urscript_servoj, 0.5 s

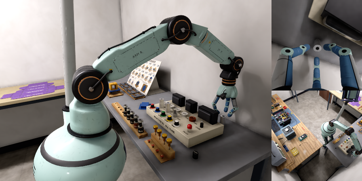R joints 6 51 65 1 57 -92, 621 -73 83, 0 -1 -100, 8 100 -1, 44, tips 0 -30 146, 26 15 146, -26 15 146. Torso joints 284. Base. Camera -104 -574 493, 39 86 -33, 90 -43 -5
servoj([0.1119, 0.8959, 1.1342, 0.0100, 0.9867, -1.6051])
rq_move(176)
set_thumb([0.000, -0.030, 0.146])
set_index([0.026, 0.015, 0.146])
set_middle([-0.026, 0.015, 0.146])
set_torso([0.284])
set_base([0.000, 0.000, 0.0000])

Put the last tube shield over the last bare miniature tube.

servoj([0.1077, 0.9432, 1.1378, 0.0095, 0.9350, -1.6014])
rq_move(204)
set_thumb([0.000, -0.022, 0.146])
set_index([0.020, 0.011, 0.146])
set_middle([-0.018, 0.011, 0.146])
